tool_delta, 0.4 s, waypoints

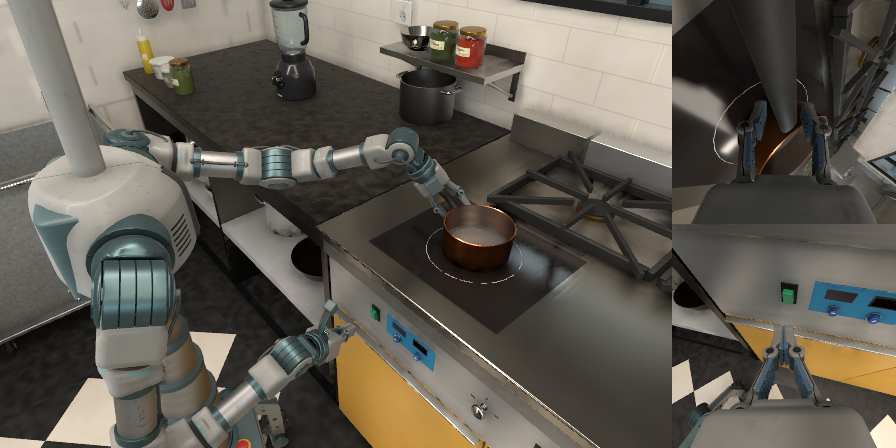R -2 866 740, 54 46 70, 80 -1 -60, 0. L 269 651 931, 63 78 -4, 78 -62 9, 45. Base. Camera 1654, -2 59 80, 100 4 0

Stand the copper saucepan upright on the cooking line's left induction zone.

R500500500 L501500497500500500503 B500500500
